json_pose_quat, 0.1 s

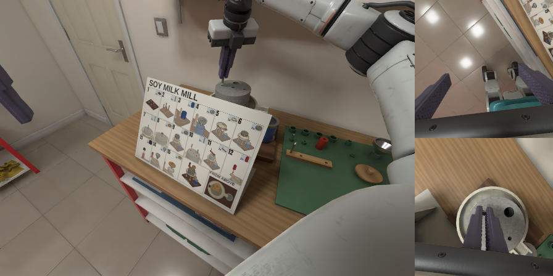R 613 -379 263, 33 -9 -94, -26 -97 0, 7. L 416 146 373, 0 0 -100, 0 -100 0, 128. Base. Head -30 43. Camera 142 -41 492, 63 -37 -68, -50 -87 0
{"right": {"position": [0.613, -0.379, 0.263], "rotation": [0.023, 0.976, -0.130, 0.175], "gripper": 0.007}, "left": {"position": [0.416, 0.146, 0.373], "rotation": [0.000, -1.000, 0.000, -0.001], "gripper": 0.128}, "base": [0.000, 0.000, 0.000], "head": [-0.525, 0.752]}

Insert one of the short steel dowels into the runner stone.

{"right": {"position": [0.614, -0.380, 0.259], "gripper": 0.000}, "base": [0.000, 0.000, -0.001]}
